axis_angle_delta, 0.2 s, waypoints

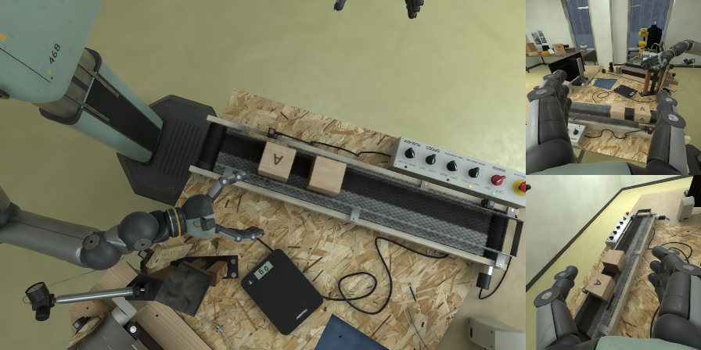R 498 -184 364, 78 50 -37, 46 -86 -20, 109, tips 0 -64 145, 23 63 147, 0 63 147, -23 63 147. L 629 276 489, 20 -98 -7, -97 -19 -13, 126, tips 0 76 145, 23 -74 147, 0 -74 147, -23 -74 147. Camera 545 -212 1149, -5 13 -99, 95 30 -1

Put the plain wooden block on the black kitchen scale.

right position: 4.5 6.6 -6.1; rotation: -0.50 0.49 -0.72 15.7; gripper: 11.0; thumb: 0.0 0.0 0.0; index: 0.0 0.0 0.0; middle: 0.0 0.0 0.0; ring: 0.0 0.0 0.0
left position: 0.0 0.0 0.0; rotation: 0.07 -0.99 0.11 0.1
